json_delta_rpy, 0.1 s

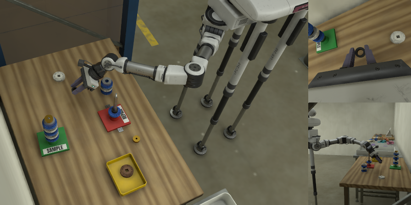R 955 -36 114, 68 -17 -71, -24 -97 0, 29. Camera 1291 928 1457, -38 -45 -81, -86 49 14

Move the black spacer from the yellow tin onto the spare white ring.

{"arm": {"position": {"x": -3.9, "y": -22.2, "z": -4.7}, "rotation": {"roll": 0.1, "pitch": -0.3, "yaw": -0.2}, "grip": 0.21}}
